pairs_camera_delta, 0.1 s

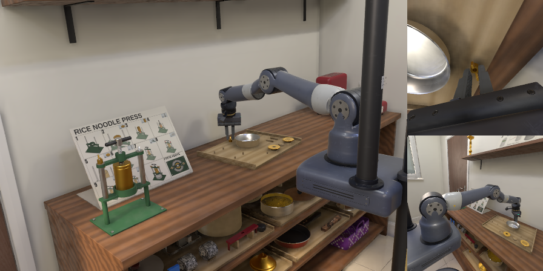R 132 6 1864, 8 87 48, -99 3 12, 15. Base. Camera 597, -7 -95 -29

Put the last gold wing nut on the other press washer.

position x=+0 y=+0 z=+0 grip=-15 | base forward=+0 left=+0 turn_left=+0.0
